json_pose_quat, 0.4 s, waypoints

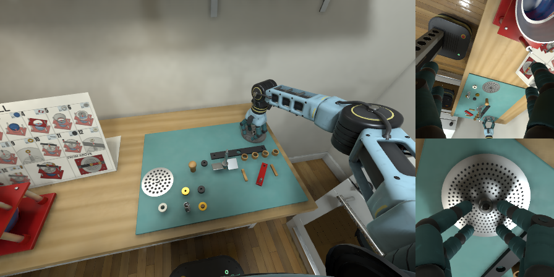R 592 -293 868, 0 0 -100, -86 -52 0, 29, tips 19 -23 131, 19 23 131, -19 23 131, -19 -23 131. L 248 473 1162, 8 -22 -97, 93 36 0, 112, tips 19 66 131, 19 -66 131, -19 -66 131, -19 66 131. Base. Camera 130 -12 1412, 64 -11 -76, -16 -99 0
{"right": {"position": [0.592, -0.293, 0.868], "rotation": [0.000, 0.871, -0.492, 0.000], "gripper": 0.029, "thumb": [0.019, -0.023, 0.131], "index": [0.019, 0.023, 0.131], "middle": [-0.019, 0.023, 0.131], "ring": [-0.019, -0.023, 0.131]}, "left": {"position": [0.248, 0.473, 1.162], "rotation": [0.098, 0.560, 0.820, -0.068], "gripper": 0.112, "thumb": [0.019, 0.066, 0.131], "index": [0.019, -0.066, 0.131], "middle": [-0.019, -0.066, 0.131], "ring": [-0.019, 0.066, 0.131]}, "base": [0.000, 0.000, 0.000]}

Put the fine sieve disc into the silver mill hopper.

{"right": {"position": [0.592, -0.293, 0.866], "rotation": [0.001, 0.876, -0.482, 0.001], "gripper": 0.007, "thumb": [0.019, -0.013, 0.131], "index": [0.019, 0.013, 0.131], "middle": [-0.019, 0.014, 0.131], "ring": [-0.019, -0.014, 0.131]}, "left": {"position": [0.248, 0.473, 1.161], "rotation": [0.098, 0.560, 0.820, -0.069]}}
